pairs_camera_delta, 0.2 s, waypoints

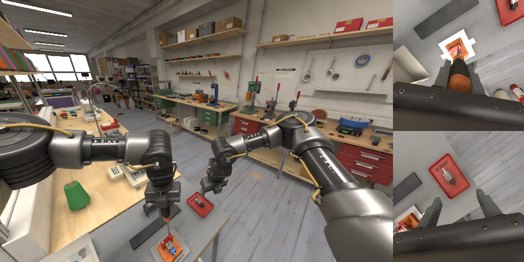R 66 295 634, -11 75 65, 93 -15 33, 70. L -110 292 478, 0 91 40, 100 -1 4, 30. Base. Camera 673, 0 -91 -40

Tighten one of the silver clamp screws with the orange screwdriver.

R: position x=+0 y=+0 z=+0 | L: position x=+0 y=+0 z=-1 rotation rx=+0.0 ry=-26.5 rz=-11.7 grip=-30
